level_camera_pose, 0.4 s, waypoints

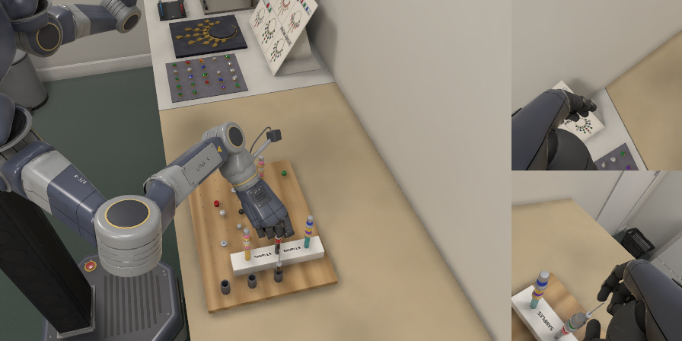R 35 792 543, 15 99 7, 57 -3 -82, 13, tips 17 27 106, 18 67 108, 6 44 74, -10 40 66, -21 39 60. L -157 557 1147, 0 100 0, -97 0 -23, 96, tips 15 12 123, 21 -106 124, 4 -106 125, -13 -107 122, -28 -104 102. Base. Camera 974, -1 74 67, 100 1 0
R509698386515599507557497418013t500500500i500500500m500500500r500500500l500500500 L461639537500600500403500477096t500500500i500500500m500500500r500500500l500500500 B500500500

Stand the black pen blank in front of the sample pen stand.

R510713375514599509569497427013t500499500
